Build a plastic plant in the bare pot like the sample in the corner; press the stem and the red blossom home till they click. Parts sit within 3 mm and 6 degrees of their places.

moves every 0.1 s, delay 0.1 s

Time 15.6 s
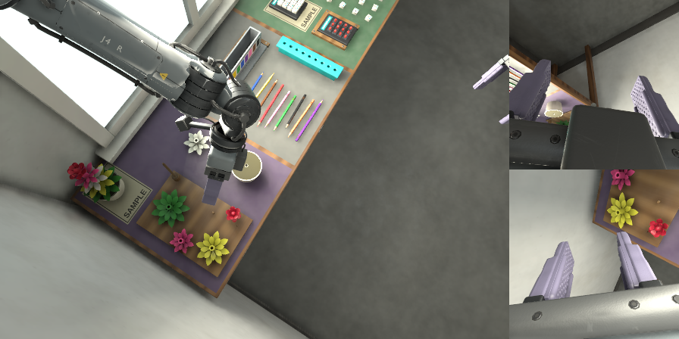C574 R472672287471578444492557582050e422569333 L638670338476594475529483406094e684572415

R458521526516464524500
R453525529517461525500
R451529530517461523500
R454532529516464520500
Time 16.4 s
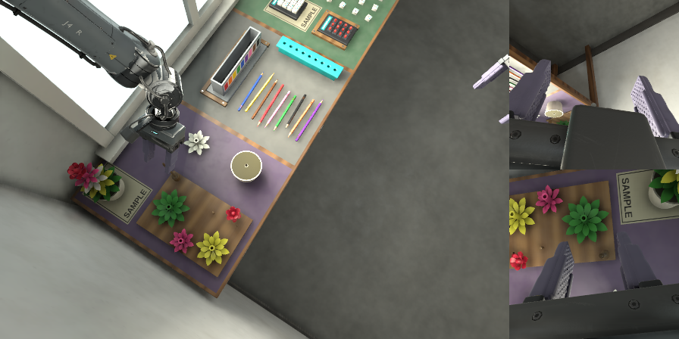C574 R440692308476584452411500545050e419563335 L638670338476594476529483406094e684572415

hold
hold
R500508499500500500480
R501517498500500500474
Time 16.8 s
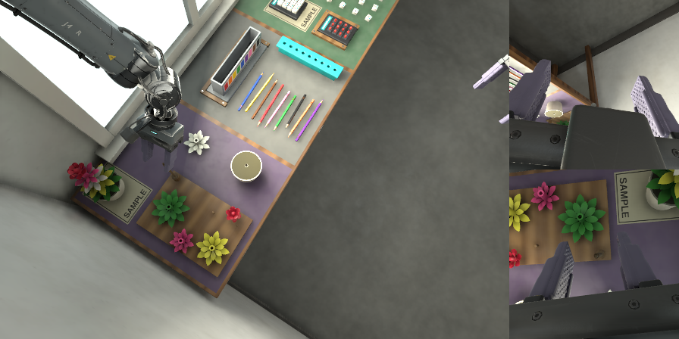C574 R439694308476584452411500545050e419564336 L638670338476594476529483406094e684572415

R501528499
R501537499
R501542499
R500542500
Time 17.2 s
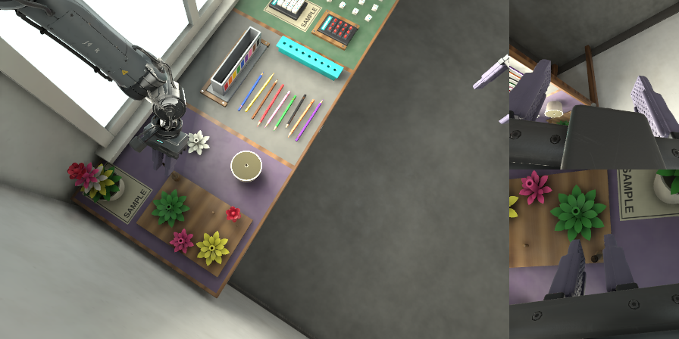C574 R440709307476584452411500545024e423579339 L638670338476594476529483406094e684572415

R500541500
R500538501
R500528501
R500518500
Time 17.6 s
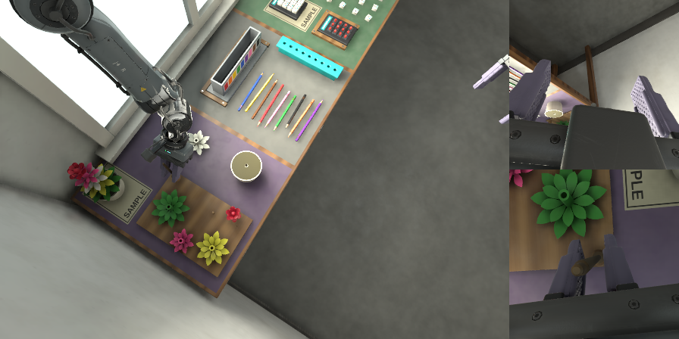C574 R440726307476584452411500545024e430593343 L639670338476594476529483406094e684572415

R500508499
R500502500
hold
R500500500500500500476
hold
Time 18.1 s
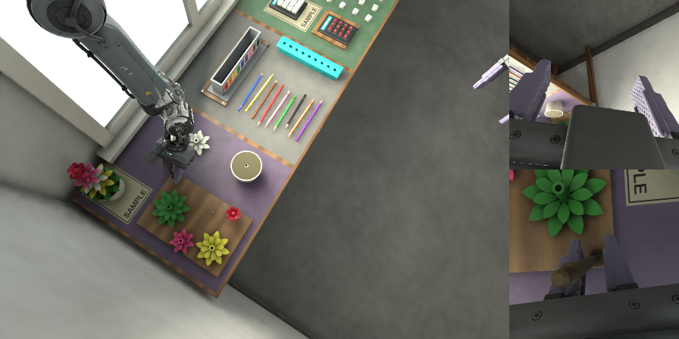C574 R440728307476584452411500545024e431595343 L638670338476594476529483406094e684572415

hold
hold
hold
hold
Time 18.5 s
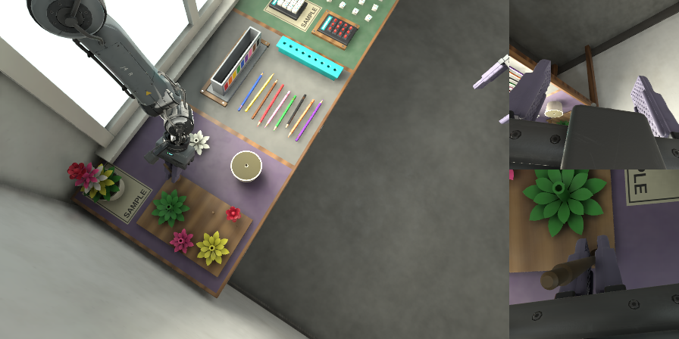C574 R440728307476584452411500545010e431595343 L638670338476594476529483406094e684572415

hold
hold
R500490500
R500478500
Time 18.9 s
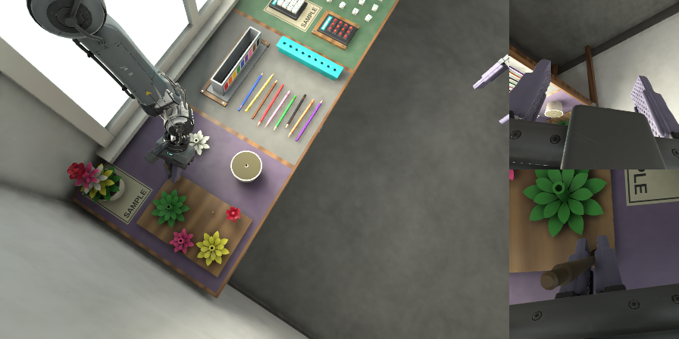C574 R440727307476584452411500545010e430594343 L638670338476594476529483406094e684572415

R499468500
R503463500
R515469502500496500500
R527480503500491500500
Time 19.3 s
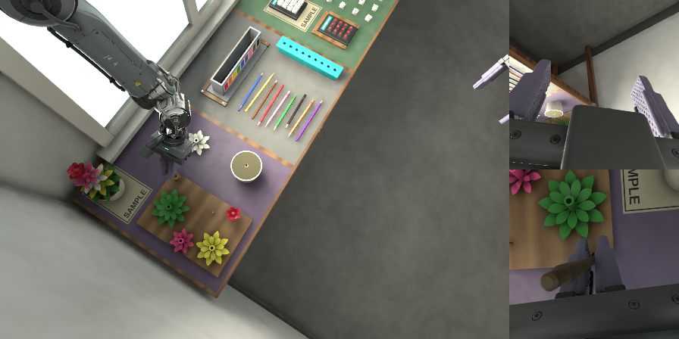C574 R441713307476584452410499544010e424582340 L638670338476594476529483406094e684572415

R533491503499487500500
R534497503500484499500
R538500504500482499500
R541501505500482500500
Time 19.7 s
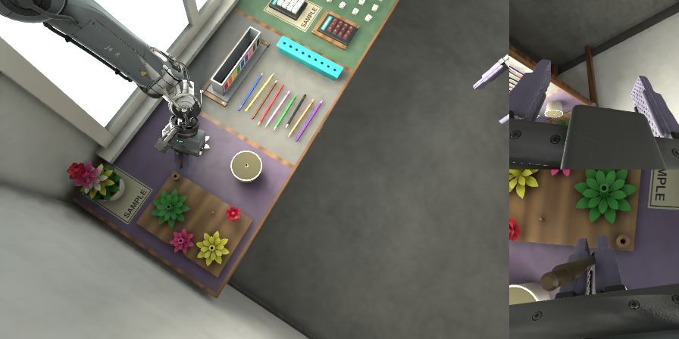C574 R456709309487585448403500524010e425583339 L638670338476594476529483406094e684572415

R545501506500482500500
R543501505500482500500
R536501504500482500500e508508495
R531501504500482499500
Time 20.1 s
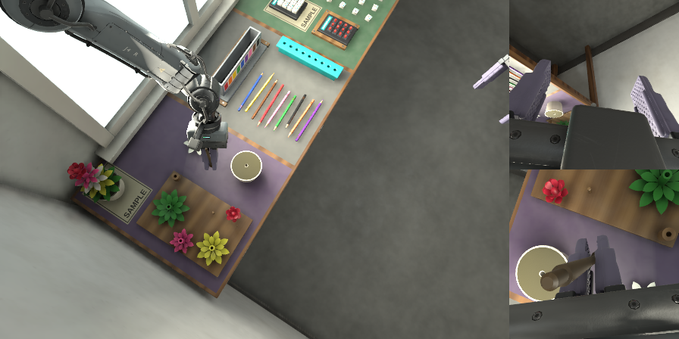C574 R475710311502584447400499496010e428588338 L638670338476594476529483406094e684572415

R535504504500488499500
R538508506500494500500
R533509505
R523508502
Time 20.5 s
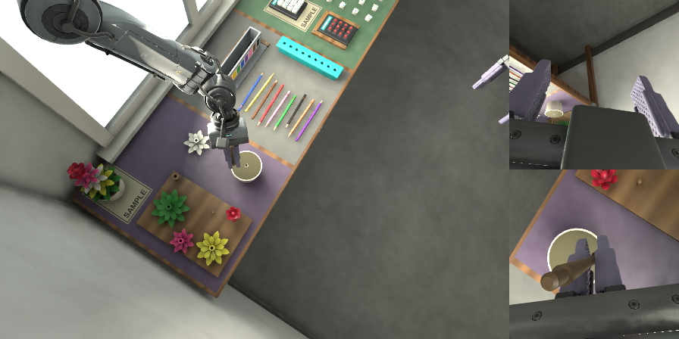C574 R490712313511584447402500480010e434595339 L639670338476594476529483406094e684572415

R511505501
hold
hold
hold
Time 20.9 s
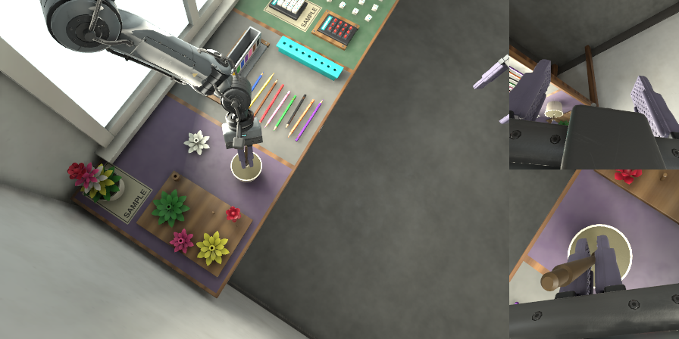C574 R495714313510584447402500481010e435598339 L638670338476594476529483406094e684572415

hold
hold
R500503499
R501506499
R501509499
